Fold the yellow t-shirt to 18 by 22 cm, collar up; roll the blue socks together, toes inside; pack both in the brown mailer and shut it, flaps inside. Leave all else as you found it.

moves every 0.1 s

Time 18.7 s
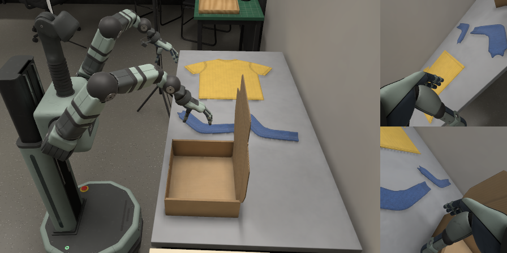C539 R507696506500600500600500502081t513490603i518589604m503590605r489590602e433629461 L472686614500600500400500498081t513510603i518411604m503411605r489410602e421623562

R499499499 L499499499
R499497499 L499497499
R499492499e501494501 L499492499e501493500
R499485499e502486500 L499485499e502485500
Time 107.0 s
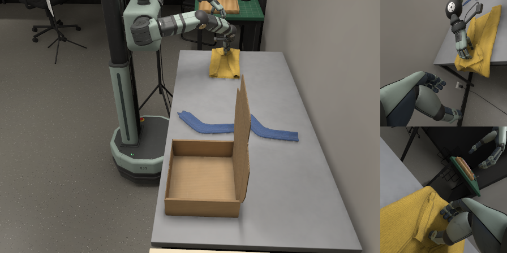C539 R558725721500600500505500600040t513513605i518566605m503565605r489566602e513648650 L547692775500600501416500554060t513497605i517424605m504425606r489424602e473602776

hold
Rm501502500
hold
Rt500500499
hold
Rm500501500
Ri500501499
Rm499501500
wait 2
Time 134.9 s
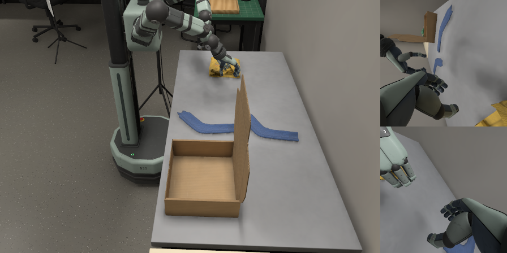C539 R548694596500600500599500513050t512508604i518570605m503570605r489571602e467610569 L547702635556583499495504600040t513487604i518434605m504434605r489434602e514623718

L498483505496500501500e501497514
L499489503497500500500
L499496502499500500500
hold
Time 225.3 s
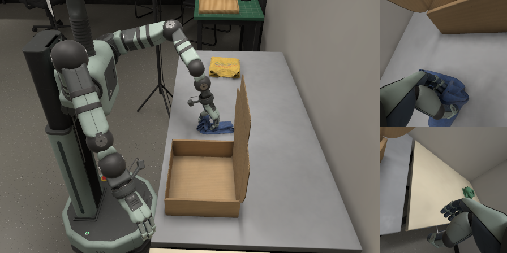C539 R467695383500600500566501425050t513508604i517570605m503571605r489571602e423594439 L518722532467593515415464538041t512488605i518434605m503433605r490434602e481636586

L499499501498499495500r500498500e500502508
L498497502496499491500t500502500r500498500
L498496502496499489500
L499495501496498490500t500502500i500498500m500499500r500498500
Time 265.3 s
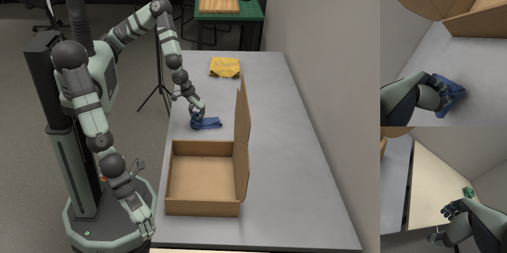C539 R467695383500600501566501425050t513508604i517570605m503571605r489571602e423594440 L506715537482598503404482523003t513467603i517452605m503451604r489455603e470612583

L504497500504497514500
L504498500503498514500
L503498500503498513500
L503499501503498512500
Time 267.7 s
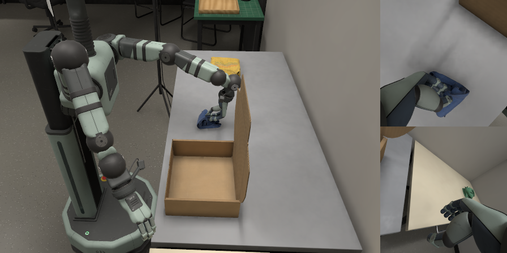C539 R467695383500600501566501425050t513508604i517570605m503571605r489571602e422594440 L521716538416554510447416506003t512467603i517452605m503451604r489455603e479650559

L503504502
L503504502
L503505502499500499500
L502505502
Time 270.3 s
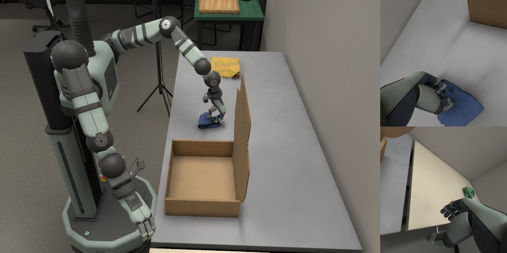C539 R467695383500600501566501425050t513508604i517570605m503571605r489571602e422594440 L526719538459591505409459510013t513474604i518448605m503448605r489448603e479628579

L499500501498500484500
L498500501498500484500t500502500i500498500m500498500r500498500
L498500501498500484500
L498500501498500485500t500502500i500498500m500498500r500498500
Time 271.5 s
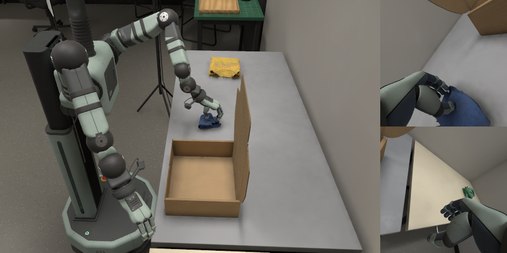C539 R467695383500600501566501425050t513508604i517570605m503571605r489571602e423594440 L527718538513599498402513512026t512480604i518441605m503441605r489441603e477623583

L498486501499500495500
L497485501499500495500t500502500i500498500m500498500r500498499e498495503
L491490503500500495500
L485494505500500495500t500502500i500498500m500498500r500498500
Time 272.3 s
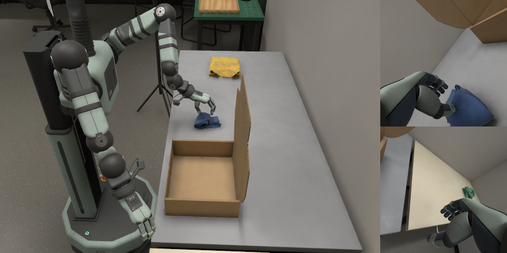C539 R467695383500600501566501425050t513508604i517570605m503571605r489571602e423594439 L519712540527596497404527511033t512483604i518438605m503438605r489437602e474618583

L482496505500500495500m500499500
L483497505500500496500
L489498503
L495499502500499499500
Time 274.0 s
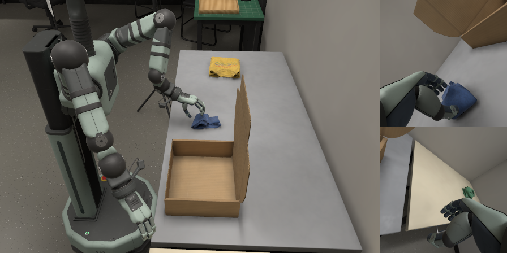C539 R467695383500600501566501425050t513508604i517570605m503571605r489571602e423594439 L507714540536593492409537519046t513489604i518431605m503431605r489431602e474620574

L494507499m500497500
L497509500
L498511501
L499511501
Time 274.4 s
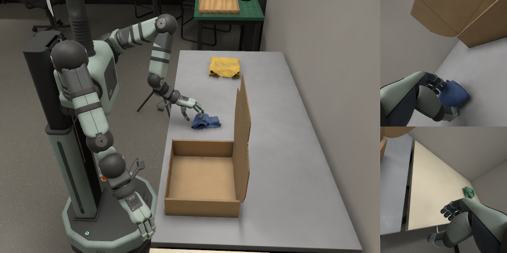C539 R467695383500600501566501425050t513508604i517570605m503571605r489571602e423594439 L506718539537592492410538521050t512492604i518430605m503429605r489429602e476624571

L499511501500500499500
L498511501t500498500i500501500m500501500r500501500
L499507500
L501503500i500502500
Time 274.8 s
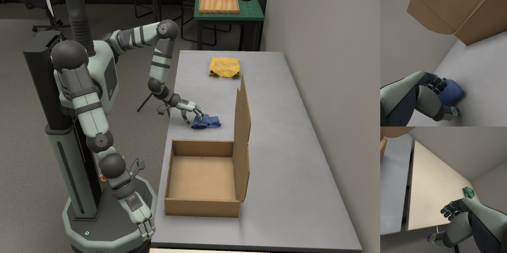C539 R467695383500600501566501425050t513508604i517570605m503571605r489571602e423594439 L506723539538592492410539521049t513491604i518430605m503430605r489430602e477629569

Li500501500r500503500
L501500501t500494500i499503500m500502500r500506500
L501500500t500497500i500502500r500502500
L501500500t500496500i500505500m500505500r500503500
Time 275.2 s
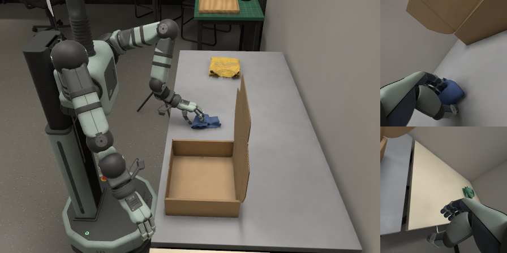C539 R467695383500600501566501425050t513508604i517570605m503571605r489571602e423594440 L507723539538592492410539521042t513487604i518433605m503432605r489434602e477629569

L501500501t500497500m500505500r500503500
L501500501t500499500i500501500m501500500r500504500
L501500500499500499500t500495500i500502500m500501500r500505500
L500500500499500498500t500499500m500502500r500502500
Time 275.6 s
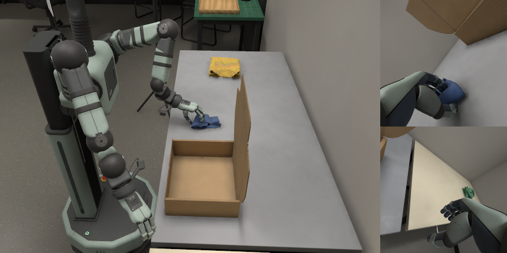C539 R467695383500600501566501425050t513508604i517570605m503571605r489571602e423594439 L508723539538592491410539520038t513485604i518435605m504434605r489437602e478629570

L500499500500500498500t500496500i500504500m500505500r500503500
L500499500500500498500t500496500i500504500m500505500r500503500
L500499500499500498500i500504500m500505500r500504500
L500500500499500498500t500496500i500504500m500505500r500504500
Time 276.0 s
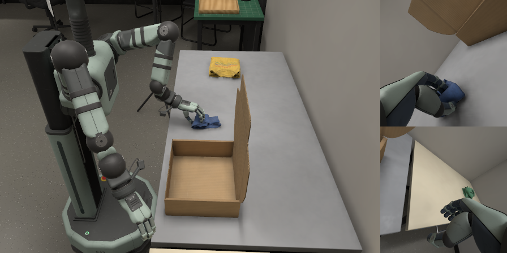C539 R467695383500600501566501425050t513508604i517570605m503571605r489571602e423594439 L509723539541591491412542520028t513481604i518441605m503440605r489442602e478631568

L500499501500500498500t500497500i500504500m500505500
L500499501500500498500t500496500i500504500
Li500502500m500501500r500504500
Lt500492498i500504499m500502499r500505500
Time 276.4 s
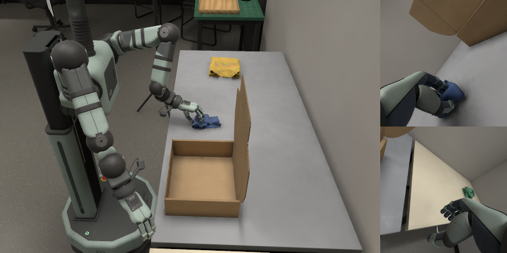C539 R467695383500600501566501425050t513508604i517570605m503571605r489571602e423594439 L509723539543590491413544520021t513478604i518444605m503443605r489444602e478632568

Lt501489497i500506499m500504499r500505500
hold
L499499501r500502500
L499498501t500495499i499503499m500503499r500503500
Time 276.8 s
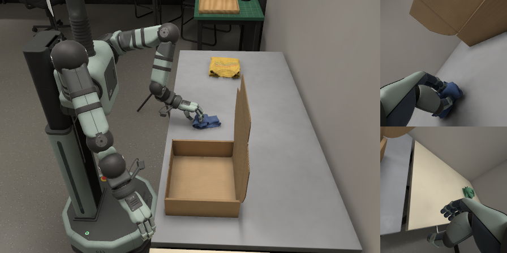C539 R467695383500600501566501425050t513508604i517570605m503571605r489571602e423594440 L509723539543590491413544520009t514469602i518448605m503447605r489449603e478632568

L499498501501500503500
L499497501501500506500i500504499
L500496501501500507500t500496499i500504499m500502500
L500496500501500508500m500502500r501502499
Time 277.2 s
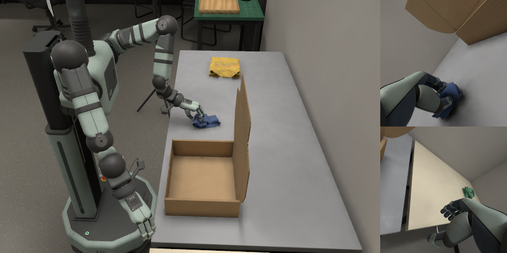C539 R467695383500600501566501425050t513508604i517570605m503571605r489571602e423594440 L510722539535593492409536521007t513469603i518449604m503448604r489451603e477626571

L500495500502500509500t500495499
L500494500502500510500i500504499m500502500
L500494500502500512500m500502499
L500494500502500513500t500494498m500503499r500502500
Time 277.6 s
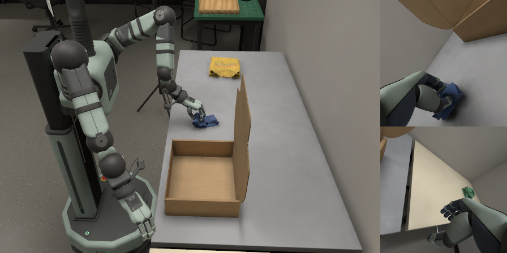C539 R467695383500600501566501425050t513508604i517570605m503571605r489571602e423594439 L509720539519598496404520521007t513469603i518450604m503449604r490452602e474618578

L501494500503500513500i500505499
L501494500503500513500
L501494500502499513500
L501495501502499513500m500503500
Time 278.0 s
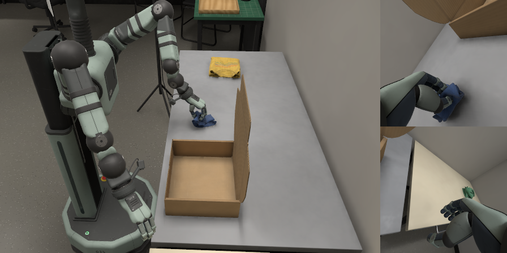C539 R467695383500600501566501425050t513508604i517570605m503571605r489571602e423594439 L509718539500600500402500521006t513469603i518451605m503450604r490453602e472614583

L502495501503499514500t500493498r500501500
L502495501503498514500
L501496500502497514500i499505499
L501496500502498514500m500503499r500502500
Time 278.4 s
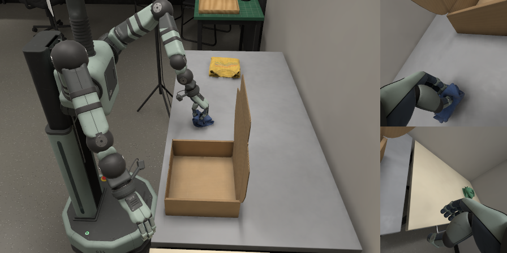C539 R467695383500600501566501425050t513508604i517570605m503571605r489571602e423594439 L510716538479598503404478518005t513469603i517451605m503451605r490454602e471613584

L501496501502498513500t500492498
L501497501502498513500i500505498
L501497501502498513500t501491497i500505498
L501498501503498512500i500506498m500503499r500501500
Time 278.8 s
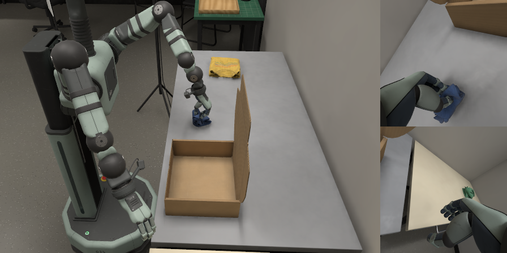C539 R467695383500600501566501425050t513508604i517570605m503571605r489571602e423594439 L510714538460591506410459514005t513469604i517452605m503451605r490455602e472615582

L501498500502498511500
L501498500502499509500
hold
L499500501500500501500
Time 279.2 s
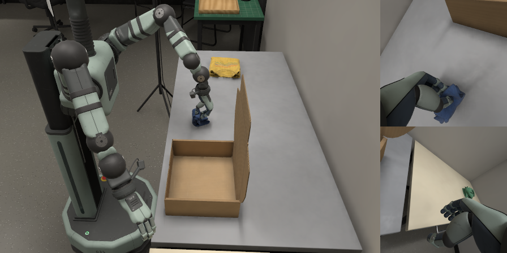C539 R467695383500600501566501425050t513508604i517570605m503571605r489571602e423594439 L510714538450587507414450512005t513469604i517452605m503452605r490456603e474617579

Lt501490497
hold
hold
Lm501503499r500501500
L500500500
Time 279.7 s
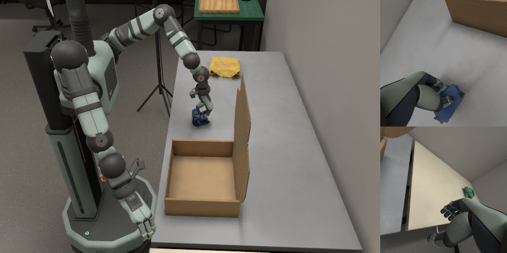C539 R467695383500600501566501425050t513508604i517570605m503571605r489571602e423594439 L510714538450587507414450512005t513469604i517452605m503452605r490456603e474617579

hold
hold
L500499501
hold
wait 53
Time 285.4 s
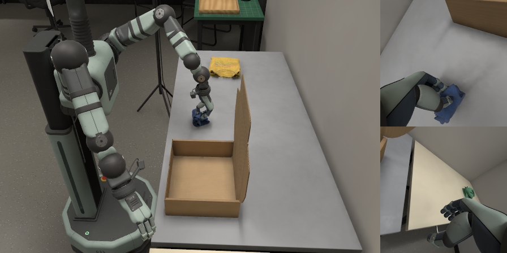C539 R467695383500600501566501425050t513508604i517570605m503571605r489571602e423594439 L511714538450587507414450512005t513469604i517452605m504452605r490456603e474618579

L501500501500499505500
L503501501501498509500
L505503502502498511500
L506503502502498512500
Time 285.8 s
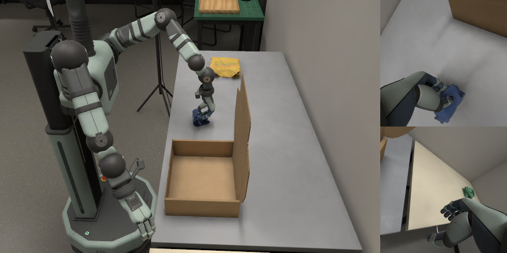C539 R467695383500600500566501425050t513508604i517570605m503571605r489571602e423594439 L512714538441580507420440509004t513469604i517452605m504452605r490456603e475621576

L506502502501497513500
L506502502501497513500
L507502502501497511500
L508502502501498509500
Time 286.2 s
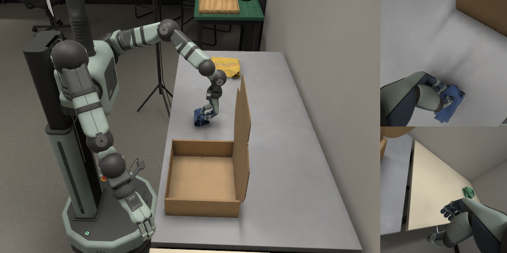C539 R467695383500600500566501425050t513508604i517570605m503571605r489571602e423594440 L515715538427568505432426505004t513469604i517452605m504452605r490456603e478630569

L508502502500498508500
L509502502500498508500
L509502503500498508500
L508501502500498507500
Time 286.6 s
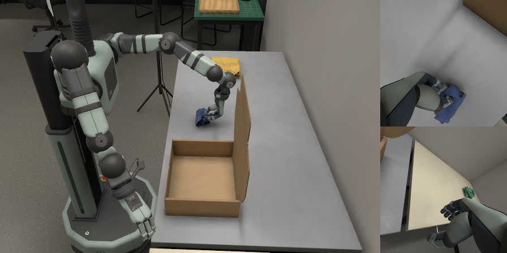C539 R467695383500600500566501425050t513508604i517570605m503571605r489571602e423594440 L518716539419559504441419503004t513469604i517452605m504452605r490456603e479642563

L507501502501499505500
L506501502
L506502502500500499500
L506502502500499497500
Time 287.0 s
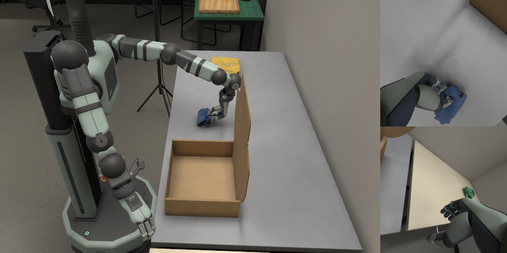C539 R467695383500600501566501425050t513508604i517570605m503571605r489571602e423594440 L523717539416555503445416501004t513469604i517452605m504452605r490456603e479651560

L505502502
L504503502499500498500
L503503502499500497500
L503502502500500497500
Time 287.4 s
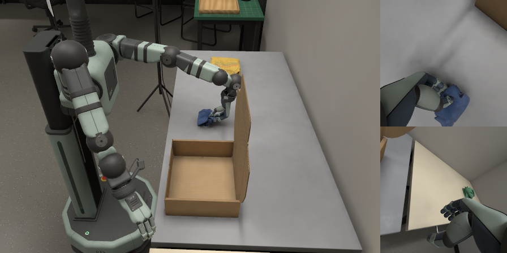C539 R467695383500600501566501425050t513508604i517570605m503571605r489571602e423594440 L525718539418558502442418502004t513469604i517452605m504452605r490456603e480654561

L501501501
hold
hold
hold
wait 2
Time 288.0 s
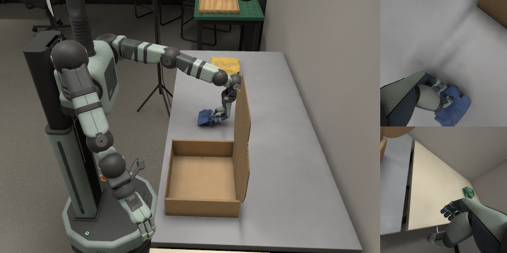C539 R467695383500600501566501425050t513508604i517570605m503571605r489571602e423594440 L526719539419559502441419501004t513469604i517452605m504452605r490456603e480655561

L497498502e500503498
hold
L497499501
hold
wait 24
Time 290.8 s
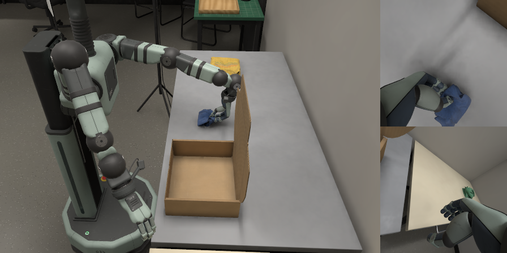C539 R467695383500600501566501425050t513508604i517570605m503571605r489571602e422594440 L526718539419559502441419501004t513469604i517452605m504452605r490456603e479655560

L499500502499500493500e502479504
L499500502499500486500t500491497i500505499
L498498501500500483500t500494498i500503499m500502499r500499500
L498499501500500483500t500499500i500499500m500499500r500495500
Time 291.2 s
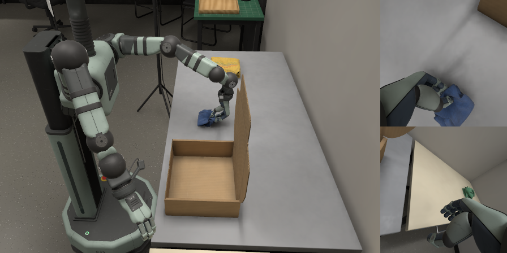C539 R467695383500600501566501425050t513508604i517570605m503571605r489571602e422594440 L526719539427569502431427502004t513469604i518452605m504452605r490456603e480641565

L499499501499501483500t500503500i500497500m500497500r500493499
L500500501499501483500
L500500501500500483500t500504500i500497500m500497500r500495500
L499499500500500484500e496483513
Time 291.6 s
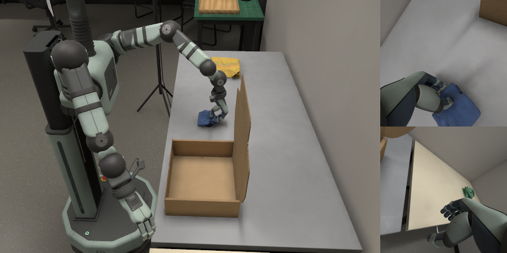C539 R467695383500600501566501425050t513508604i517570605m503571605r489571602e423594440 L527720540450586502414450503011t513472604i518449605m504449605r490449602e479631575

L498499500499500484500t500503500i500498500m500497500r500497500
L498500501499500484500
L498500501499500484500t500502500i500498500m500498500r500497500
L499499501499500484500t500502500i500498500m500498500
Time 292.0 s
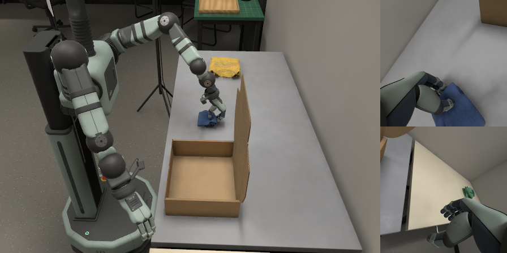C539 R467695383500600501566501425050t513508604i517570605m503571605r489571602e423594439 L528720539469595501405469503016t513475604i518447605m504446605r490447602e477625580

L499499501500500484500t500503500i500497500m500497500r500497500
L499497501500500485500t500502500m500498500
L499497501499500485500t500504500i500496500m500497500r500496500
L499496501499500486500t500502500i500498500r500498500
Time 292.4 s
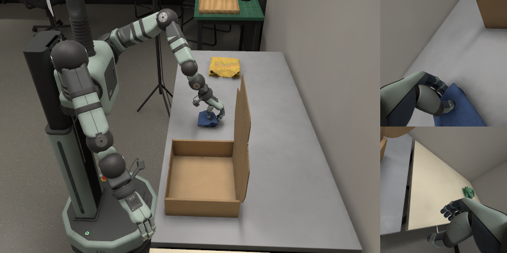C539 R467695383500600501566501425050t513508604i517570605m503571605r489571602e423594439 L528719539495600500400495503022t512478604i518444605m504443605r490443602e476622581

L498492501500503491500t500505500i500495500m500495500r500495500
L498488502500506496500t500507500i500493500m500493500r500493500
L498485503499507499500t500510500i500490500m500490500r500490500
L497484503499508499500t500511500i500489500m500489500r500489500
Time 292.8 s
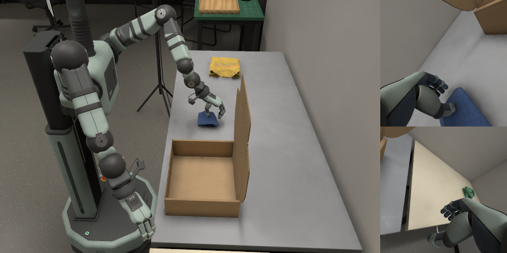C539 R467695383500600501566501425050t513508604i517570605m503571605r489571602e423594439 L528716540504600500400504509033t512483604i518438605m504438605r490437602e474618583

L497487503500509499500t500512500i500489500m500489500r500489500
L497490503500510499500t500509500i500492500m500492500r500492500
L496492503499512498500
L495495504497514498500
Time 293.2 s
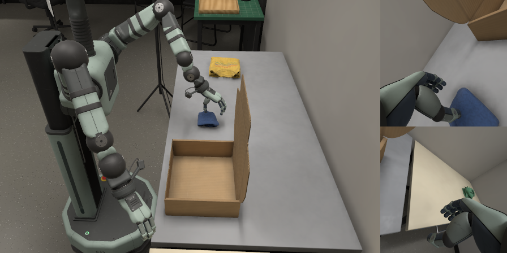C539 R467695383500600501566501425050t513508604i517570605m503571605r489571602e423594439 L527710541506600498404506526058t512496604i518425605m504425605r489425602e472615590

L495496505497514498500
L496496506497515497500
L495496505497516497500
L495497506497516498500
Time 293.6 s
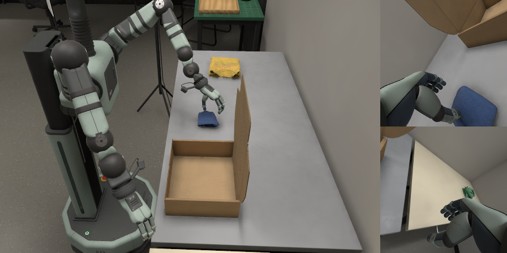C539 R467695383500600501566501425050t513508604i517570605m503571605r489571602e423594439 L526709542508599493412511547059t512497604i518425605m504425605r489424602e471615600

L494497506497516498500
L494498507497516498500
L494498507497516498500
L494497507496516497500
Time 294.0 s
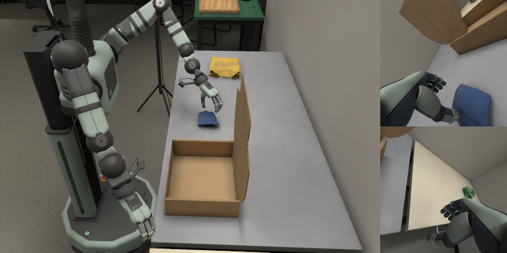C539 R467695383500600501566501425050t513508604i517570605m503571605r489571602e423594439 L523708545509599486427516566059t512497604i518425605m504425605r489424602e469617610

L494497508496516497500
L493498508497516498500
L493499508498516498500
L494499508497516498500e498510514
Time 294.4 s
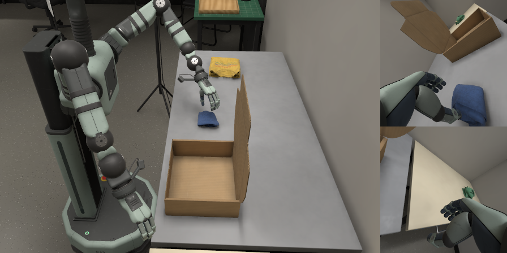C539 R467695383500600501566501425050t513508604i517570605m503571605r489571602e423594439 L521707547509598480446521581059t512497604i518425605m504425605r489424602e467620617

L493499509497515498500e498511514
L493499509497514498500
L493499509497514498500
L493499508497514498500
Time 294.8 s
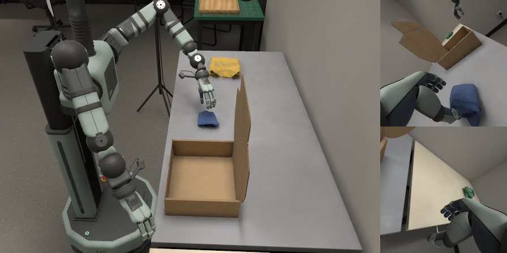C539 R467695383500600501566501425050t513508604i517570605m503571605r489571602e423594439 L518707551506596474466526590059t512497604i518425605m504425605r489424602e466624622

L493499508498513498500
L494499508498512498500
L494499508498512498500
L495499507498510498500
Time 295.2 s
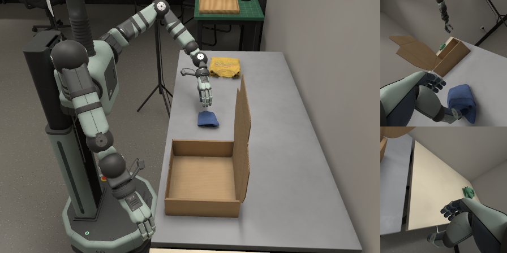C539 R467695383500600501566501425050t513508604i517570605m503571605r489571602e423594439 L516706554504595470484530594059t512497604i518425605m504425605r489424602e466626624

L496500504499506499500
hold
hold
hold
hold
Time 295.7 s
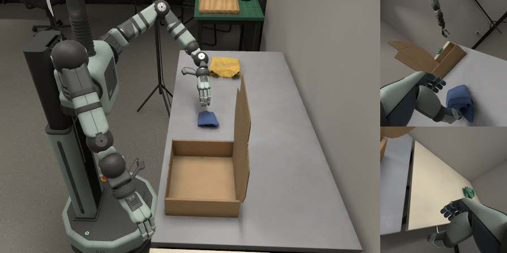C539 R467695383500600500566501425050t513508604i517570605m503571605r489571602e423594439 L515706555503595469490531595059t512497604i518425605m504425605r489424602e466627624

hold
L500500500
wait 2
L499499500
hold
Lt500501500i500499500m500499500r500499500
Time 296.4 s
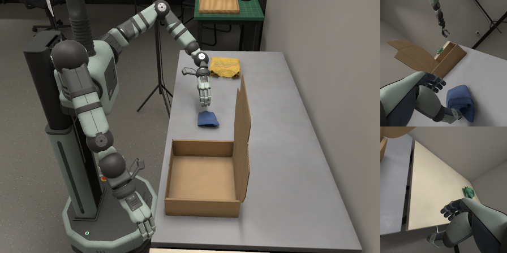C539 R467695383500600500566501425050t513508604i517570605m503571605r489571602e423594439 L515707555503595469490531595059t512497604i518425605m504425605r489424602e467627624

L501500498501501500500t500502500i500498500m500498500r500498500
L502501496503501500500t500501500i500499500m500499500r500499500
L503502496504501500500t500504500i500496500m500496500r500496500
L503501496504501500500t500501500i500499500m500499500r500499500
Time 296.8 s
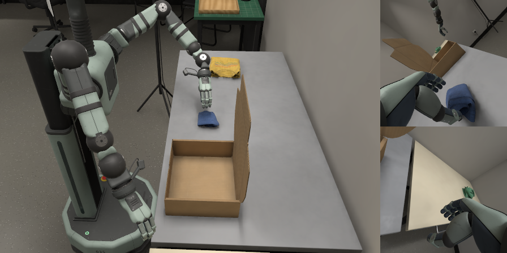C539 R467695383500600500566501425050t513508604i517570605m503571605r489571602e423594439 L517707553503596474491526596065t512500604i518422605m504422605r489421602e468626621

L502502495503501500500t500504500i500496500m500496500r500496500
L502502495503502500500t500501500i500499500m500499500r500499500
L502502496504502500500t500504500i500495500m500495500r500495500
L503501496504501500500t500501500i500499500m500499500r500499500
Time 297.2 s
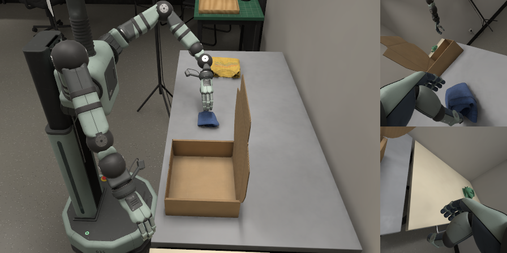C539 R467695383500600500566501425050t513508604i517570605m503571605r489571602e423594439 L518709551502598479493521598072t512503604i518418605m503419605r489418602e470625617

L503501496504501500500t500504500i500496500m500496500r500496500
L502502496504501500500t500501500i500499500m500499500r500499500
L502502496504501500500t501504500i500496500m500495500r500495500
L502502496504501500500t501501500i500499500m500498500r500499500
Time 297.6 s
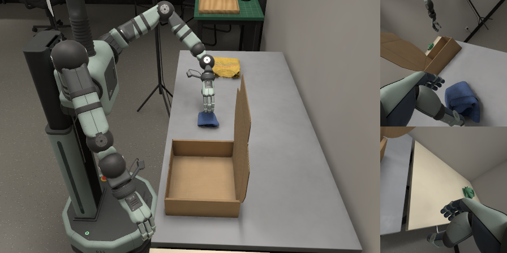C539 R467695383500600500566501425050t513508604i517570605m503571605r489571602e423594439 L519709549501599485495515599079t512506604i518415605m503415605r489415602e472625612

L503502496503501500500t500504499i500496499m500496500r500496500
L503502496503502500500t500501500i500499500m500499500r500499500
L502502496504502501500t500505499i500496499m500496500r500495499
L502501495504501501500t500501500i500501500m500499500r500500499
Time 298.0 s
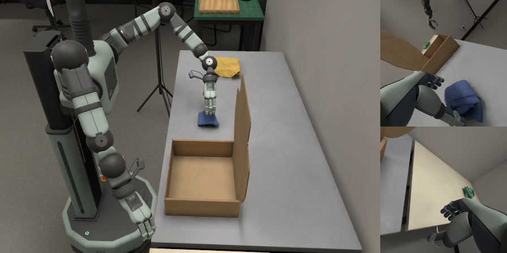C539 R467695383500600500566501425050t513508604i517570605m503571605r489571602e423594439 L521711547500600491497509600081t513509604i518412605m503412605r489411602e474624608

L502501495504501500500t500503499i500498499m500497499r500497499
L502503496503501499500t500499500i499500500m500499500r500500501
L501509498502501500500t500503499i500496498m500496499r500496499
L500514500
